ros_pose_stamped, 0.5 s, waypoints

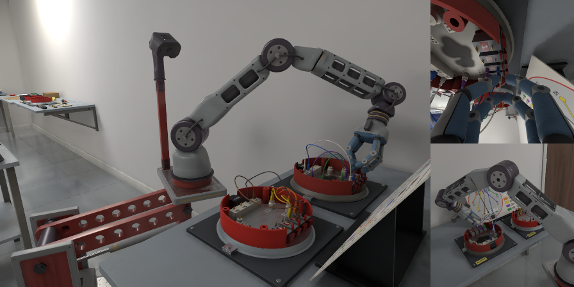R 726 -425 102, -59 -19 -79, 29 -96 1, 9, tips 18 -12 147, 18 13 146, -18 7 146, -18 -6 146. Base. Camera 23 -1037 414, 34 90 -27, 93 -36 -2
pose: {position: {x: 0.7262, y: -0.4249, z: 0.1021}, orientation: {x: 0.935, y: 0.139, z: -0.323, w: 0.053}}
gripper: {position: 0.0086}
thumb: {thumb_x: 0.0185, thumb_y: -0.0115, thumb_z: 0.1465}
index: {index_x: 0.0184, index_y: 0.0131, index_z: 0.1463}
middle: {middle_x: -0.0184, middle_y: 0.0069, middle_z: 0.1461}
ring: {ring_x: -0.0184, ring_y: -0.0059, ring_z: 0.1461}
base: {forward: 0.0000, left: 0.0000, turn_left: 0.000}

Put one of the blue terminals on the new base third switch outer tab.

pose: {position: {x: 0.7142, y: -0.4205, z: 0.0832}, orientation: {x: 0.935, y: 0.139, z: -0.322, w: 0.053}}
gripper: {position: 0.0083}
thumb: {thumb_x: 0.0185, thumb_y: -0.0118, thumb_z: 0.1467}
index: {index_x: 0.0184, index_y: 0.0130, index_z: 0.1464}
middle: {middle_x: -0.0184, middle_y: 0.0036, middle_z: 0.1446}
ring: {ring_x: -0.0184, ring_y: -0.0019, ring_z: 0.1451}
